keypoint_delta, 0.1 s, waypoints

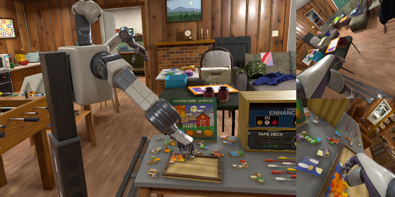R 154 576 1086, 3 100 -1, 94 -3 -35, 5, tips 14 38 124, 24 57 126, 6 59 125, -10 42 58, -22 41 52. L -65 164 1740, 0 100 0, -82 0 -57, 96, tips 15 12 123, 21 -106 124, 4 -106 125, -13 -107 122, -28 -104 102. Base. Camera 611, -1 25 97, 100 6 0

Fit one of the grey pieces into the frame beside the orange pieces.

R499496501493501502508500497t500495500i500503500m500503500r500499500l500500500 L500500500 B500500500
